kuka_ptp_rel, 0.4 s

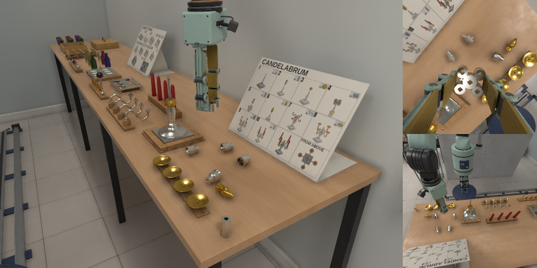R joints 15 47 96 -1 36 40, 831 -222 211, 1 -1 -100, -81 -59 0, 60. Torso joints 220. Base. Camera 412 -921 507, 44 78 -45, 87 -50 -2

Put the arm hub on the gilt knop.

PTP_REL {A1 -6.58, A2 -4.97, A3 4.34, A4 -0.17, A5 0.61, A6 0.92}
GRIP(49.9)
